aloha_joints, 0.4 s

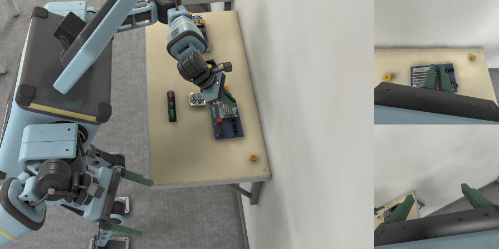R joints 115 132 -35 144 105 -65 -137, 289 -451 341, 85 -15 -51, -25 -96 -13, 110. L joints 117 23 -87 108 -129 80 73, 573 15 101, 62 -16 -77, -25 -97 0, 9. Torso joints 385. Base. Camera 386 -881 1272, 2 57 -82, 100 -8 -3
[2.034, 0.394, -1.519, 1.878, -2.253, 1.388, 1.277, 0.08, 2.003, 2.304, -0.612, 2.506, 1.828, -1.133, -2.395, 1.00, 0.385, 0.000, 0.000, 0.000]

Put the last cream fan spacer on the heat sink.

[2.027, 0.399, -1.524, 1.812, -2.251, 1.336, 1.224, 0.00, 2.003, 2.304, -0.611, 2.506, 1.829, -1.134, -2.396, 1.00, 0.385, 0.000, 0.000, 0.000]
